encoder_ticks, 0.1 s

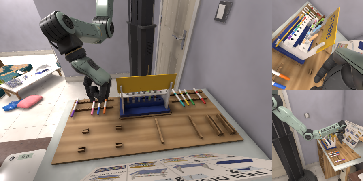R joints -51 31 78 26 -99 -91, 401 511 156, 28 3 -96, -78 59 -20, 3, tips 19 40 149, 21 72 150, 7 53 90, -13 49 79. Torso joints 788. Base. Camera 453 913 489, -39 -68 -62, -86 51 -1
1471,2397,2935,2345,925,1018,3,19,40,149,21,72,150,7,53,90,-13,49,79,788,0,0,2048

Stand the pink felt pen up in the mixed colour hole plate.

1535,2422,2812,2422,916,919,3,19,41,149,21,72,150,7,53,90,-13,49,79,788,0,0,2048
